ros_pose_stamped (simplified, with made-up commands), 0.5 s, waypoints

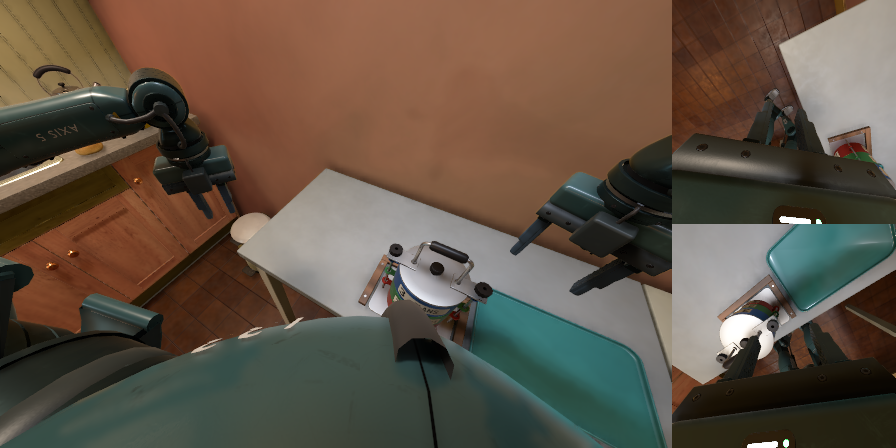R 346 -227 284, 0 0 -100, -60 -80 0, 69. L 354 338 237, 0 0 -100, 61 -79 0, 33. Base. Head 16 49. Camera 105 21 562, 63 18 -75, 27 -96 0
right_pose: {position: {x: 0.3461, y: -0.2267, z: 0.2835}, orientation: {x: -0.948, y: 0.318, z: 0.000, w: 0.002}}
right_gripper: {position: 0.0694}
left_pose: {position: {x: 0.3544, y: 0.3382, z: 0.2368}, orientation: {x: -0.946, y: -0.325, z: 0.002, w: 0.000}}
left_gripper: {position: 0.0326}
base: {forward: 0.0000, left: 0.0000, turn_left: 0.000}
head: {pan: 0.271, tilt: 0.851}

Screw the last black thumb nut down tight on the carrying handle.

right_pose: {position: {x: 0.3424, y: -0.2744, z: 0.2931}, orientation: {x: -0.973, y: 0.232, z: -0.001, w: 0.004}}
right_gripper: {position: 0.0854}
left_pose: {position: {x: 0.3543, y: 0.3381, z: 0.2370}, orientation: {x: -0.946, y: -0.325, z: 0.001, w: 0.001}}
base: {forward: 0.0000, left: -0.0001, turn_left: 0.000}
